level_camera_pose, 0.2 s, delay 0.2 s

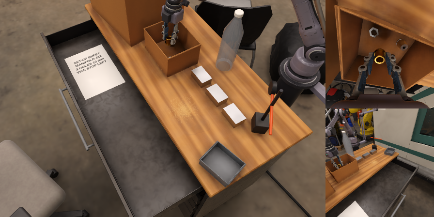R 26 812 856, -8 99 -9, 75 0 -66, 32. Camera 1780, 0 85 52, 100 0 0
R507703464492599491575500434032

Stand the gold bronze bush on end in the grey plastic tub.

R507695461492599491575500434031
